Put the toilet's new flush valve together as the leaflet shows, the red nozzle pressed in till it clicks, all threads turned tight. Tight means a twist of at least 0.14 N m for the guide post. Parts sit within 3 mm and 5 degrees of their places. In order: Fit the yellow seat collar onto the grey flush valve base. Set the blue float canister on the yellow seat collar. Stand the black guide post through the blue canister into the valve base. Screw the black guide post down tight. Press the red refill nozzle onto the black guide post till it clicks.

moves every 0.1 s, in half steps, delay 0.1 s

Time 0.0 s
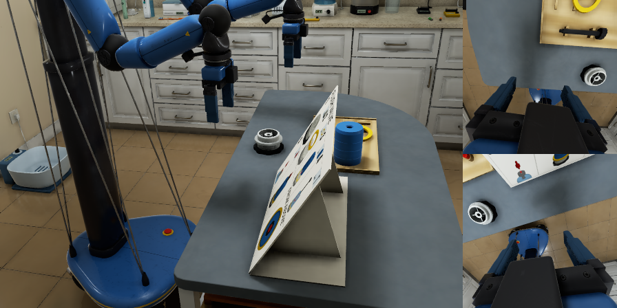C528 R486620523500600500465500406094e417585554 L544619625500600500464500407094e470576652

hold
B500501497
B499505491
B499510482
B499514473
B498518464
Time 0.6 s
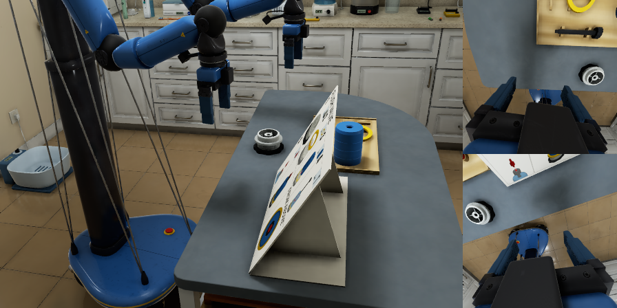C528 R482620521500600500461500408094e415585555 L544619621500600500461500408094e471576652

B498523455
B498527448
B498530441
B498533435
B498536430
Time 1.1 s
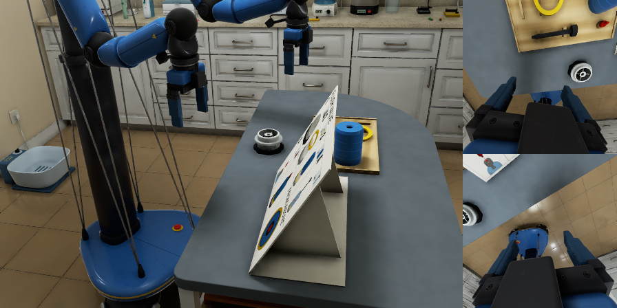C528 R464620517500600500444500417094e406585563 L544619603500600500444500417094e478576648

B498538426
L501500501 B498540422
B498541420
B498541420
B498541420
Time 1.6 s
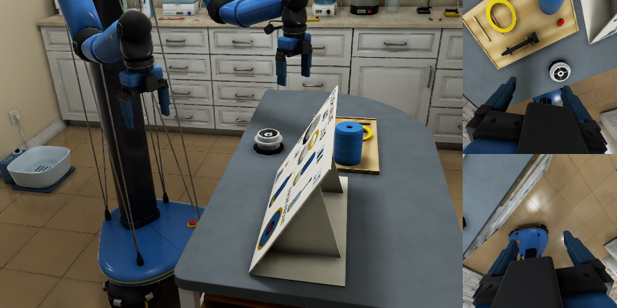C528 R437620518500600500422500437094e394585578 L538619577500600500422500437094e488576639

B498540421
B498539423
B498537427
B498536430
B498533436
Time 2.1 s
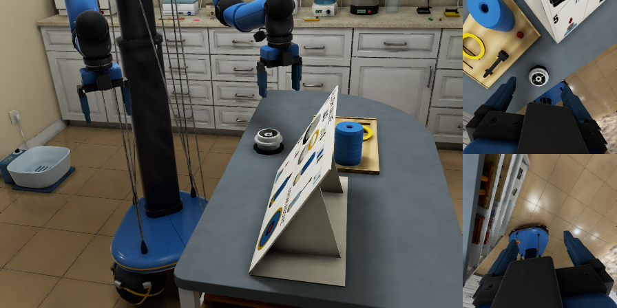C528 R411620526500600500407500462094e387585596 L525619554500600500407500462094e494576627

B498529443
B498525450
R498500500 B498522456
B498518465
B499513474
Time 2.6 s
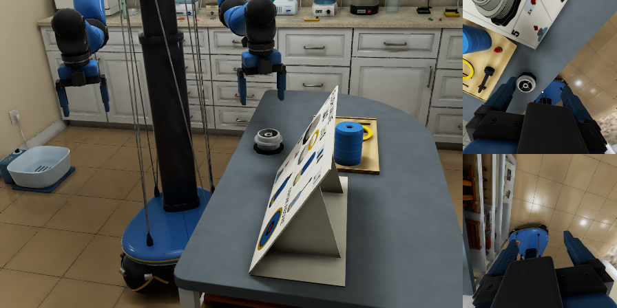C528 R395620536500600500402500481094e385585611 L512619540500600500402500481094e497576618

B499508483
B499504492
hold
hold
hold
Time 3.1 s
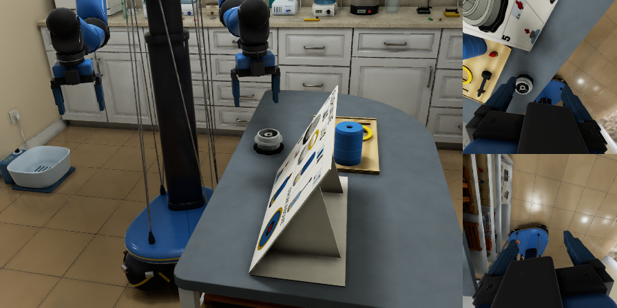C528 R392620539500600500401500485094e386585614 L509619538500600500401500485094e497576616

hold
hold
L515506509500498500500
L534516521500494500500
L561530539502486498500
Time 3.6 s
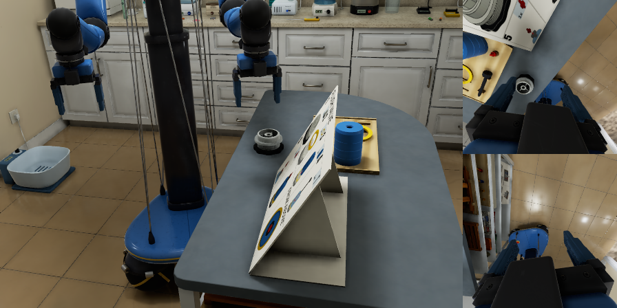C528 R392620538500600500401500485094e386585614 L511620539500600500401500484094e498576616

L586540555502482496500
L601546565502480496500
L605546567502478498500
L605548569504478498500
L603548569502478496500
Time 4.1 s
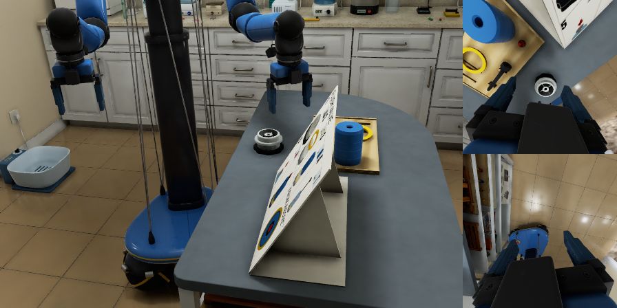C528 R392620539500600500401500485094e386585614 L536632555501600502406502467094e505582627

L603548569502478494500
L603546569502478494500
L603546569502480496500
L603546569502480496500
L601544567500478496500
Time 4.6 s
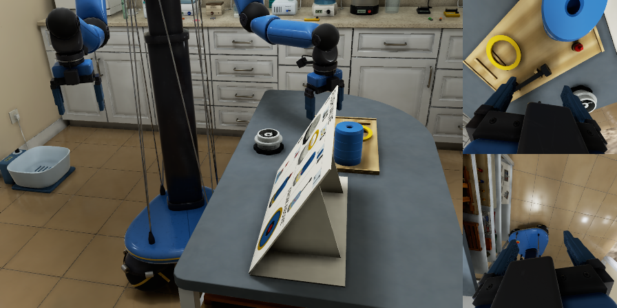C528 R392620538500600500401500485094e386585614 L564646574504600505415506448094e513583635

L591540562500480494500
L568530548500486496500
L542518532500492496500
L519506514
L506500502500498498500
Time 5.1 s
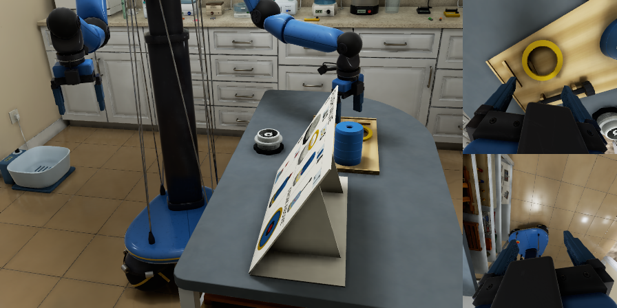C528 R392620539500600500401500485094e386585614 L583654587506600506423509437094e522582638

hold
hold
hold
hold
L502504498
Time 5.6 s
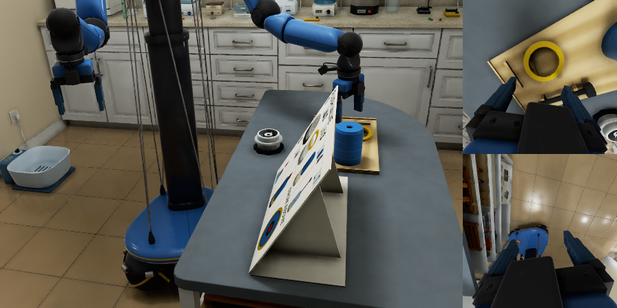C528 R392620538500600500401500485094e386585614 L583654587506600506423509437094e522581638

L504512496
L507522493
L509532493498500500500
L506536495
L504536496
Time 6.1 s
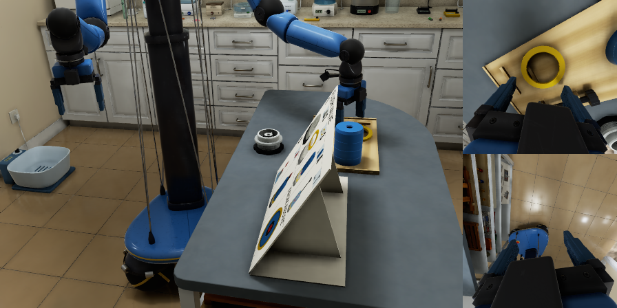C528 R392620538500600500401500485094e386585614 L585660586506600506423509437094e525579635

L507528493
L509518491
L511508487
L511502485
L509500487
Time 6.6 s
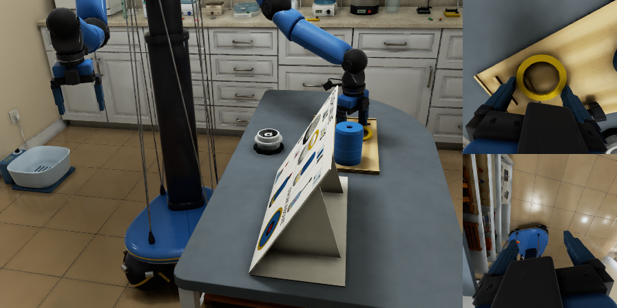C528 R392620539500600500401500485094e386585614 L587666583506600506423508436094e530574630

L505500492
hold
hold
L500498502500500500460
L500498502500500500460
L500500500500500500460
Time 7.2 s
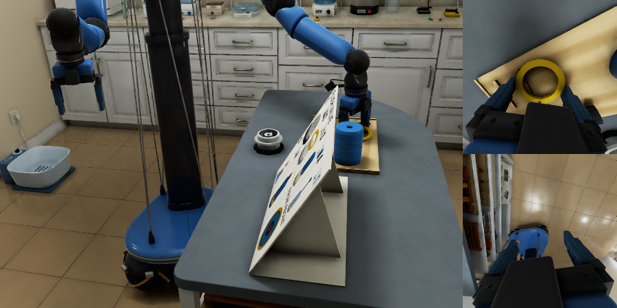C528 R392620539500600500401500485094e386585614 L588666582506600506423508436094e533571628

hold
hold
hold
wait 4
L500492502
L500484500
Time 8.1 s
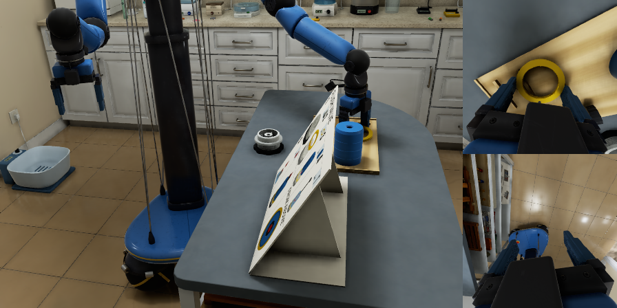C528 R392620538500600500401500485094e386585614 L588666582506600505423508436092e533571628

L494472500
L482458497500502502500
L453448492500506504500
L421444487498508506500
L393452485498510506500
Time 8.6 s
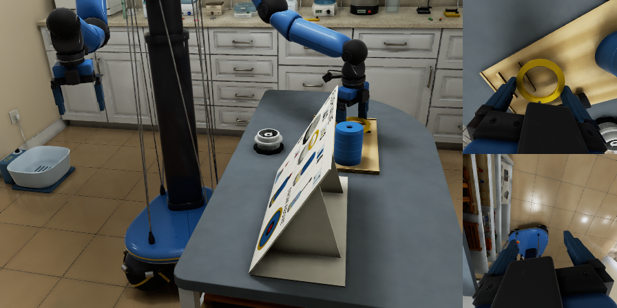C528 R392620538500600500401500485094e386585614 L584657581505600505422507438092e526578633

L377464484498512504500
L371480483496514504500
L369494483494514503500
L367502483494514501500
L367508485494514501500
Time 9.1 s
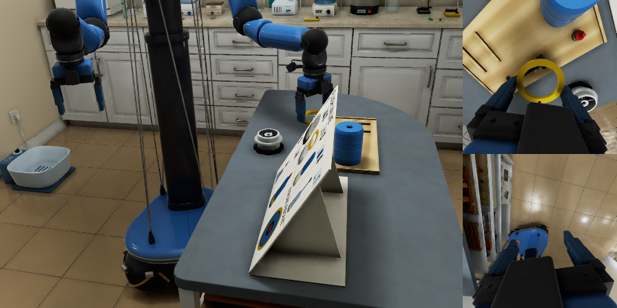C528 R392620538500600500401500485094e386585614 L551648576503600500415503447092e506588643

L371514487494514501500
L382516490494512501500
L412514493496510500500
L444510495498506500500
L472506498
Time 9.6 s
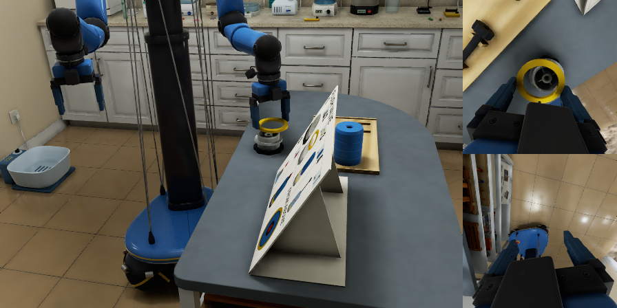C528 R392620539500600500401500485094e386585614 L520652573503600495409501458092e494592652

hold
hold
hold
hold
L502500498
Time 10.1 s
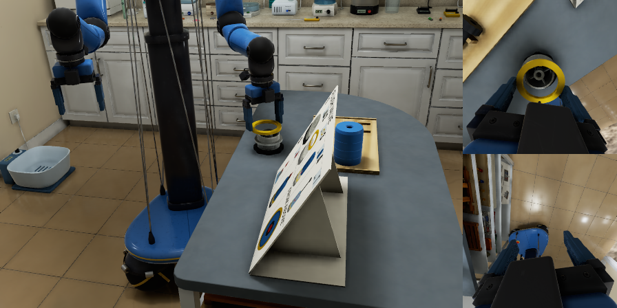C528 R392620538500600500401500485094e386585614 L516652572503600495409500458092e494592653

L504502496
L506506497
L508510497
L508516497
L504520498
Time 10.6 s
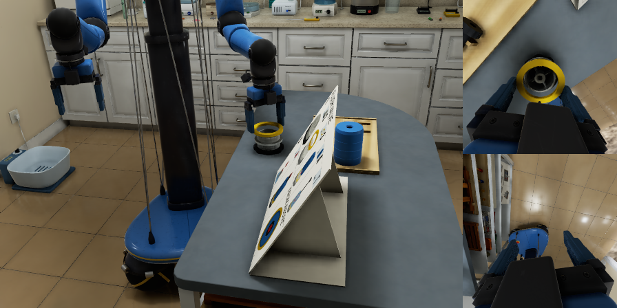C528 R392620538500600500401500485094e386585614 L518654571503600495409500458092e494592651

L500522500
L500522500
L500518500
L500510500
L500504500
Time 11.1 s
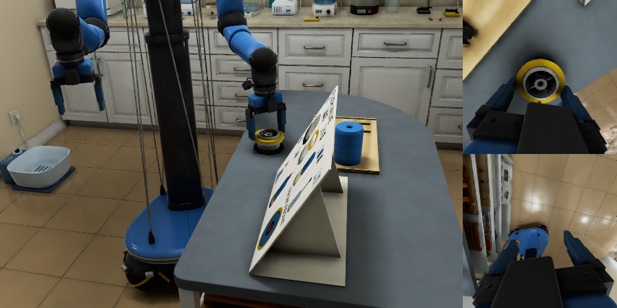C528 R392620538500600500401500485094e386585614 L518660571503600495409500458092e494592651

hold
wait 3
L500500502500502500510
hold
L500500502
L498500506
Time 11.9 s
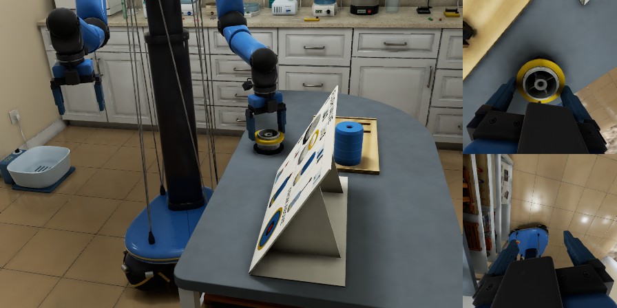C528 R392620538500600500401500485094e386585614 L518660571502600494409500459092e494592651

L495500512
L493498517
L490498519
L493498515
L497500510
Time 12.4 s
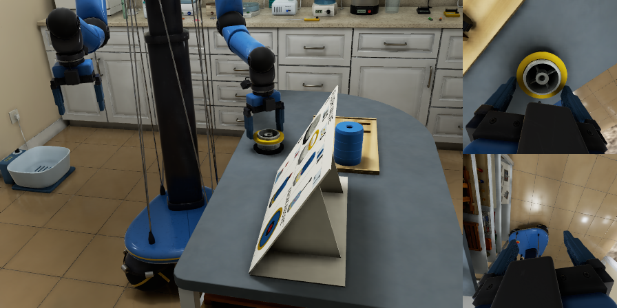C528 R392620538500600500401500485094e386585614 L516660575503600495409500459094e493593654

hold
L500500500
hold
hold
hold
L500490500
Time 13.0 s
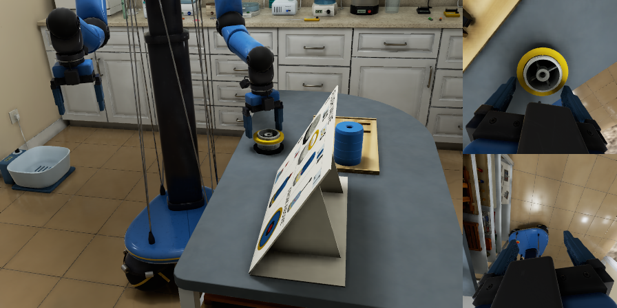C528 R392620538500600500401500485094e386585614 L516660576503600495409500459094e493593656

L500478500
L504464498
L513454493
L538452479498498498500
L565456463494498496500
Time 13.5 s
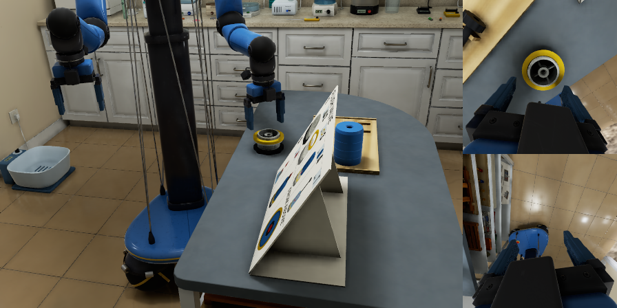C528 R392620539500600500401500485094e386585614 L518652575503600494409500459094e493593655

L589462449493498493500
L603468442493498493500
L607468441491498493500
L607464441491500493500
L607464441491500493500
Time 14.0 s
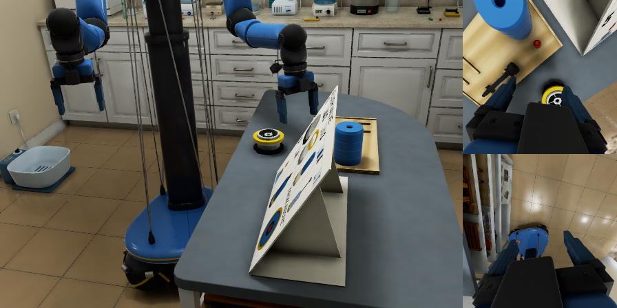C528 R392620538500600500401500485094e386585614 L544642560508599487410502457094e502588641

L605468441489500493500
L601480438486500495500
L591492439486502497500
L566500451488502499500
L541504467490500499500
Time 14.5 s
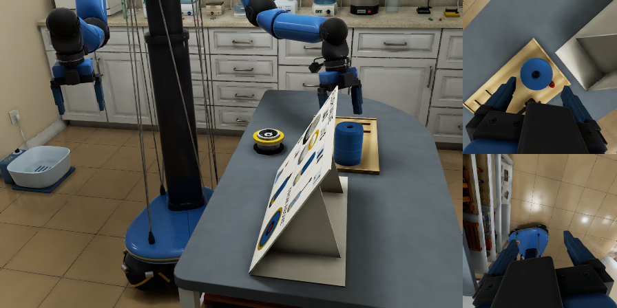C528 R392620538500600500401500485094e386585614 L571636544512596477409501458094e518577625

L517504483
hold
hold
hold
hold
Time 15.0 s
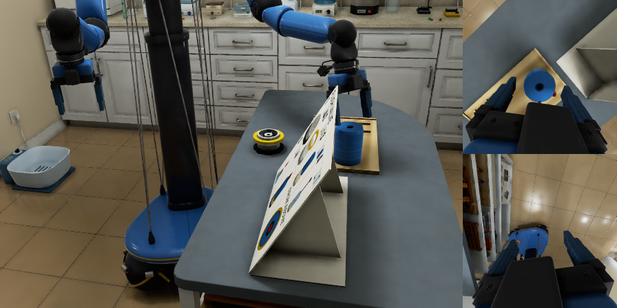C528 R392620539500600500401500485094e386585614 L575637541512596473409500458094e522573622

hold
L498508500
L496516500
L496530500
L498540500
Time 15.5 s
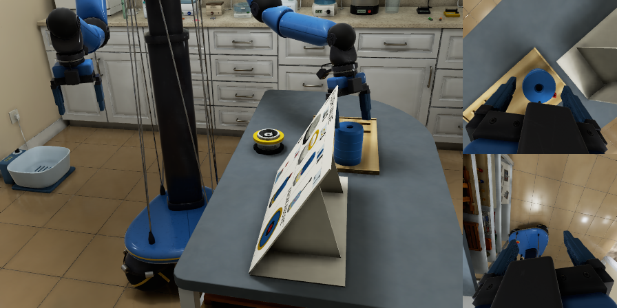C528 R392620538500600500401500485094e386585614 L574640541512596473409500458094e522573622

L498546502
L500544502
L500534500
L500520500
L500508500
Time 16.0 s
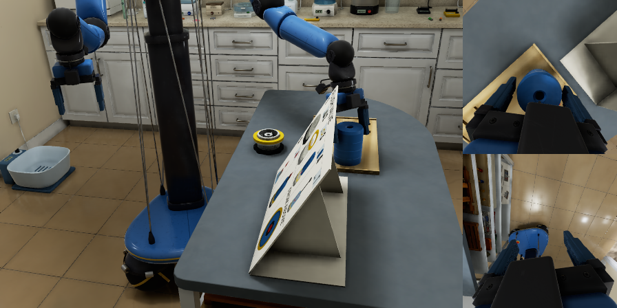C528 R392620538500600500401500485094e386585614 L574651541512596473409500458094e524570619

L500502500
hold
L500498502500502500460
L500498500500502500460
L500500500500500500460
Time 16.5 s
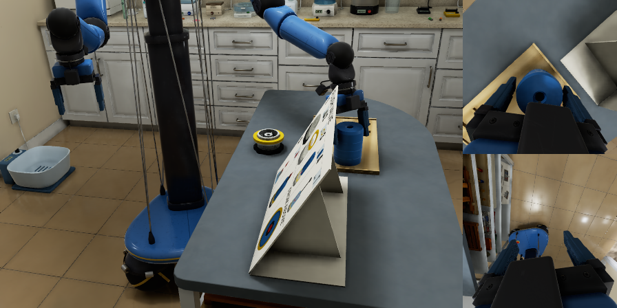C528 R392620538500600500401500485094e386585614 L574651541512596473409500458094e524570619

hold
L498500502500500500460
L498500502500500500490
L500500500500500500490
L500500500500500500490
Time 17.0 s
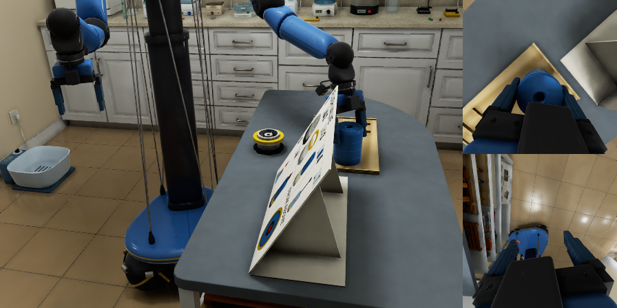C528 R392620538500600500401500485094e386585614 L574651541512596473409500458079e524570619

hold
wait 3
L500494500
L500486500
L500470500
L498456506498500498500
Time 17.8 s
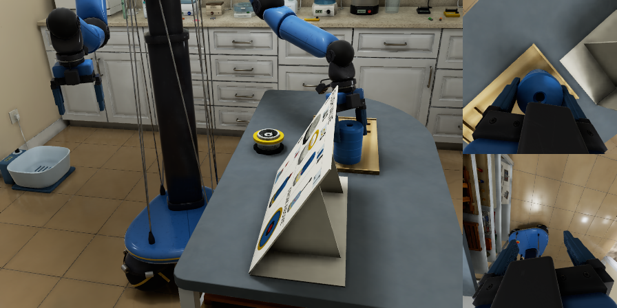C528 R392620538500600500401500485094e386585614 L574649541512596473409500458079e524571619

L485440517497500492500
L467434529497498490500
L438444541501498494500
L412462547
L396482549504498504500
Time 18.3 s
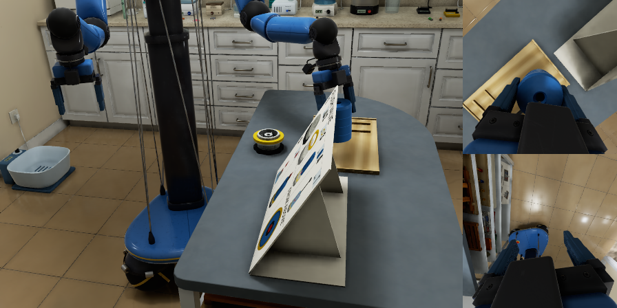C528 R392620539500600500401500485094e386585614 L564634548518594472410504457079e514581631

L389498551505498506500
L387506551503500506500
L388510549500502504500
L390512547498502504500
L398514544500502504500
